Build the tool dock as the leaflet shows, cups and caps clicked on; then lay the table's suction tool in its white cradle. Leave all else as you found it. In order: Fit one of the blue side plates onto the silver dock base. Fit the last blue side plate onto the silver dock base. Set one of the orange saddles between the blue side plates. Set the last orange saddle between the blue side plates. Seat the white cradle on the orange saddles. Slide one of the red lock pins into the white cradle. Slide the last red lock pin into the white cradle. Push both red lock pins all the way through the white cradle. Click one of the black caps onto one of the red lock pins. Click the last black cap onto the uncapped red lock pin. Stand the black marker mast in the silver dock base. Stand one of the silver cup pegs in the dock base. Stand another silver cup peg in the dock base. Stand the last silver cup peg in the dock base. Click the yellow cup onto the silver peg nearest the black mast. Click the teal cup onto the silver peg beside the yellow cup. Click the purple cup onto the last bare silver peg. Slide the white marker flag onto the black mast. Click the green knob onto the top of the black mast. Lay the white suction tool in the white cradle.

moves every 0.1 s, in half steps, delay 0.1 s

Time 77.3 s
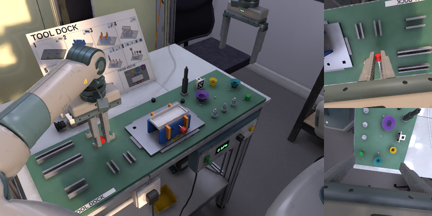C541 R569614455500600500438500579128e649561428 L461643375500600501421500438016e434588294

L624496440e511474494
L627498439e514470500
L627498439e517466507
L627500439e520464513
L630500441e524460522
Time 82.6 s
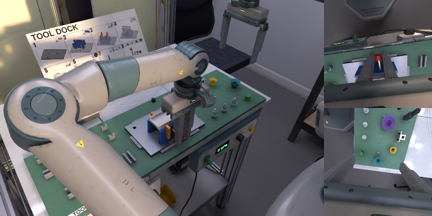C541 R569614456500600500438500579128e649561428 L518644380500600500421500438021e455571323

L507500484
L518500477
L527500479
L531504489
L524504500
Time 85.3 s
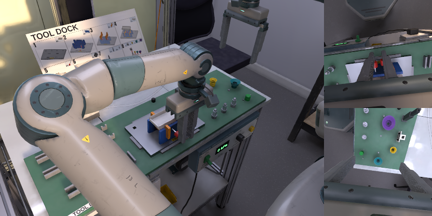C541 R569614456500600500438500579128e649561428 L520645382500600500421500438021e457571326

L490498510
L490498510
L490498510
L492498510
hold
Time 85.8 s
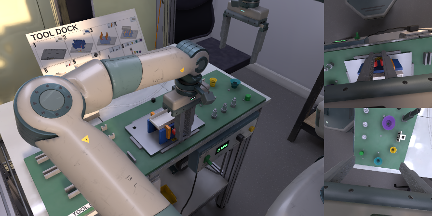C541 R569614456500600500438500579128e649561428 L518645384500600500421500438021e456572326

L496498503
hold
hold
hold
R483488493493496507460
R459482487486492513460
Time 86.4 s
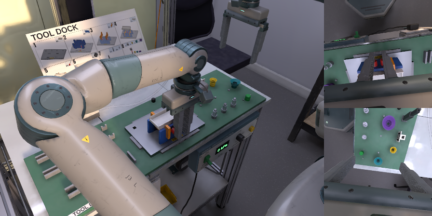C541 R569614456500600500438500579128e649561428 L518645385500600500421500438021e456572327

R421486477481490518460
R387498469479488518460e425510521
R364512463479488520460e407514524
R353522461477488520476e401520525
R353526461477488522500e399530528
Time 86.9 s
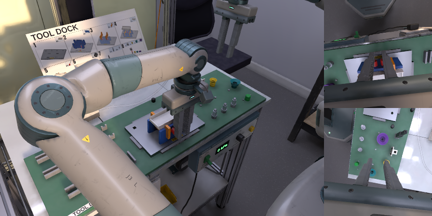C541 R554613452490599488433503574027e639563431 L518645385500600500421500438021e456572327

R353528463476488524500e398538530
R353528463476486524500e395546528
R353528461476486524500e393550525
R353530461476486524500e388556521
R355534460474486525500e388564520
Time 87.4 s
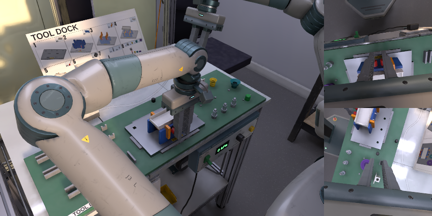C541 R525618445478593471426504567024e619569437 L518645385500600500421500438021e456572327

R364548463472486525500
R376564465472486527500
R404584472472486527500
R431596477474486527500
R459596485477488522500
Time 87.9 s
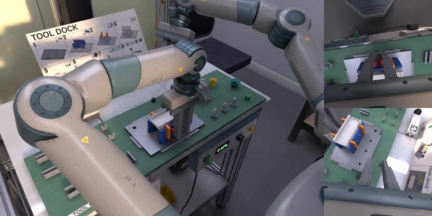C541 R499629439468582452419503559024e600584441 L518645385500600500421500438021e456572327

R480586489481492518500e493584530
R493566493488494512500
R499544496
R502526498
hold
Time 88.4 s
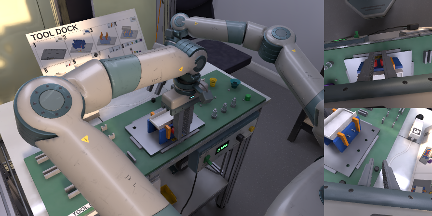C541 R493645437463571440415500553024e599599447 L518645385500600500421500438021e456572327

hold
hold
hold
R499510496
R499522496
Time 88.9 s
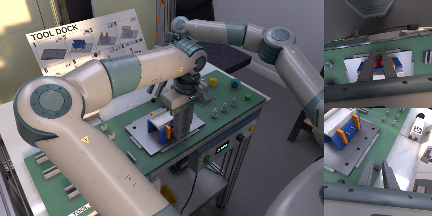C541 R493647437462571440415500553024e599600447 L518645385500600500421500438021e456572327

R499530494
R499526496
R499516496
hold
hold
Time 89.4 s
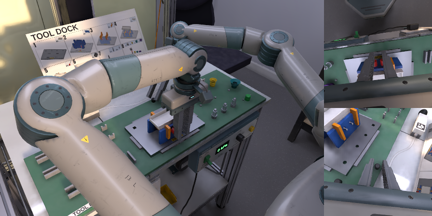C541 R493651436462571440415500553024e599602448 L518645385500600500421500438021e456572327

hold
R502498498500500500476
hold
hold
hold
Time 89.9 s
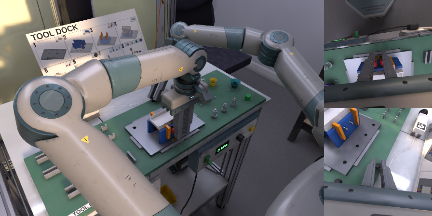C541 R493652436462571440415500553015e599603448 L518645385500600500421500438021e456572327

R500494498
R502478498
R502458498500502498500
R502450498496508487500
R503454495494514475500
R503462493490520465500
R505468493489524459500
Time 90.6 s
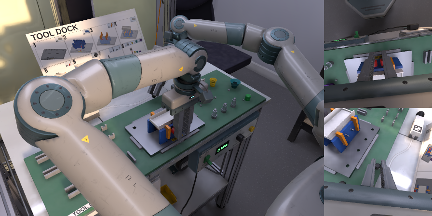C541 R493645436464571440417505556015e598599446 L518645385500600500421500438021e456572327

R505470491489524457500
R504472487489526457500e448472470
R503476483489526457500e448476470
R505478481489526457500e448480470
R504482479489526457500e449488472
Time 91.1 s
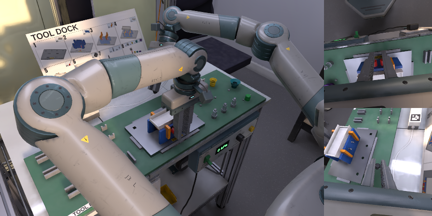C541 R494640435475575439433532567015e589593441 L518645385500600500421500438021e456572327

R504484475487526458500e449494474
R503488471487526458500e449496474
R503490469486526456500
R502494465488524455500
R502496463488524455500
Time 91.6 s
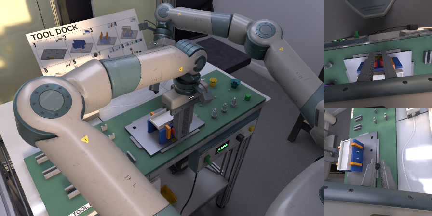C541 R494637430486575435459555573015e581590436 L518645385500600500421500438021e456572327

R501498459489524457500
R501502457487526458500
R500504451487526458500
R501508447487526458500
R499508445487526458500
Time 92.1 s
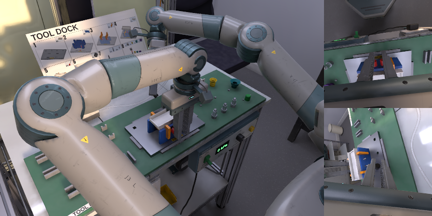C541 R494637423496572430490569572015e574590433 L518645385500600500421500438021e456572327

R499510447487526458500
R500510451487526458500
R500510455487526458500
R500510464489526457500
R501508469489526457500
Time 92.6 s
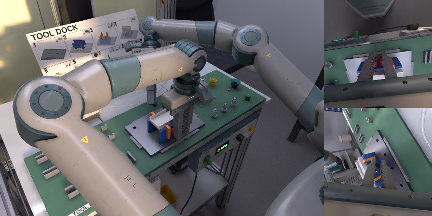C541 R493639413503565424524574564015e570592431 L518645385500600500421500438021e456572327

R502508475489524457500
R503508481487522462500
R502510487490520465500
R503508491491516473500e489534504
R505512491495512483500
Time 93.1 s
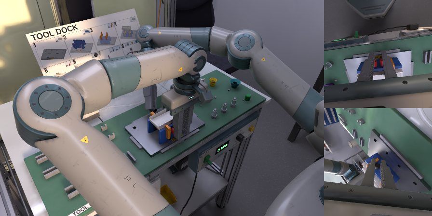C541 R493642409507557418553568551015e567596430 L518645385500600500421500438021e456572327

R508516488
R508514490
hold
R504502497
hold
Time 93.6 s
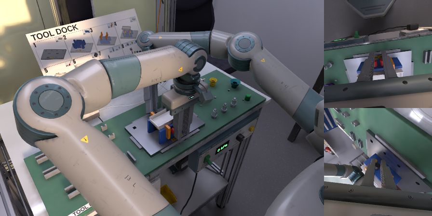C541 R494644407507554416561564547015e568598432 L518645385500600500421500438021e456572327

hold
R504500497
R505500495
R507498491
R508498490
R510498488
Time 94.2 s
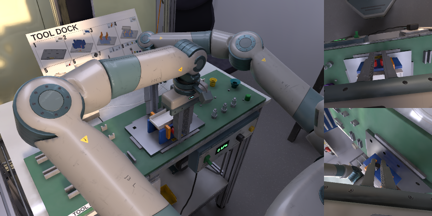C541 R494645407507554416561564547015e569598432 L518645385500600500421500438021e456572327

R510498490
R510498488
R510498488
R510498488
R508498490 L500500500
